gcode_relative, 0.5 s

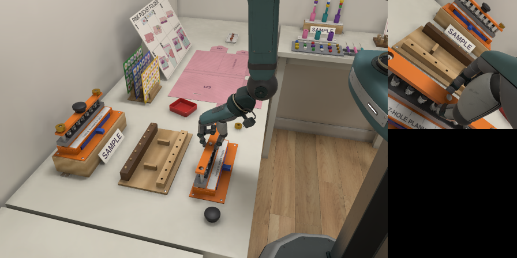R 475 -55 892, 5 5 -100, 97 -24 3, 9, tips 16 29 124, 17 62 126, 7 45 63. Base. Camera 469 657 1486, 6 -79 -60, -100 -8 0

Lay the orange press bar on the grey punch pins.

G91 G1 X0.4 Y0.2 Z-8.3 A0.0 B0.0 C0.0 S0.0
M100 (thumb) 1.0 0.0 0.1
